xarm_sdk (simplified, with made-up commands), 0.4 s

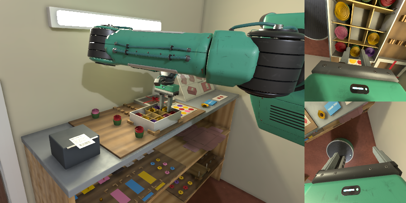R 412 -406 1074, 0 0 -100, 0 -100 0, 110. L 556 100 861, 0 0 -100, 97 23 -1, 33. Base. Camera -106 654 1195, 77 -55 -33, -57 -82 4
right.set_servo_cartesian([412.1, -406.5, 1073.6, -179.9, 0.1, 0.0])
right.set_gripper_position(850)
left.set_servo_cartesian([556.0, 99.6, 861.1, -179.7, 0.1, 103.4])
left.set_gripper_position(257)
base.move(0.0, 0.0, 0.0)

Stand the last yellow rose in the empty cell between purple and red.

right.set_servo_cartesian([412.3, -406.5, 1073.6, -179.9, 0.1, 0.0])
left.set_servo_cartesian([555.4, 99.9, 861.8, -179.7, 0.2, 103.4])
left.set_gripper_position(288)
